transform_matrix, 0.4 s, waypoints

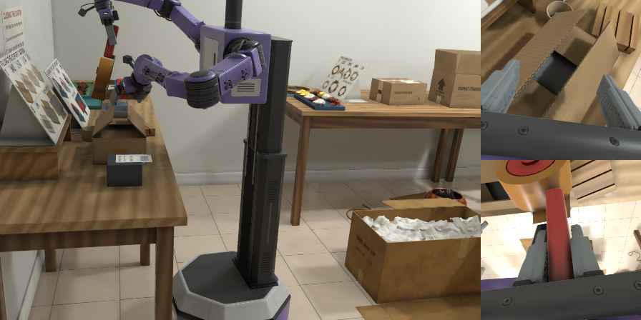R 451 -304 398, -23 13 -96, -8 -99 -12, 26. L 432 -24 222, 27 -71 -65, -93 -36 0, 94. Base. Camera 617 1735 589, -32 -89 -31, -95 32 6
right matrix: 0.971 -0.080 -0.227 0.451 -0.050 -0.990 0.134 -0.304 -0.235 -0.119 -0.965 0.398; gripper: 0.026
left matrix: 0.235 -0.933 0.273 0.432 -0.606 -0.361 -0.709 -0.024 0.760 0.001 -0.650 0.222; gripper: 0.094
base: 0.000 0.000 0.000

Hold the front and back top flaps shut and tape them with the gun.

right matrix: 0.972 -0.079 -0.223 0.452 -0.050 -0.990 0.133 -0.304 -0.231 -0.119 -0.966 0.399; gripper: 0.016
left matrix: 0.239 -0.940 0.243 0.440 -0.660 -0.340 -0.670 -0.122 0.713 0.000 -0.701 0.198
base: 0.000 0.000 -0.001
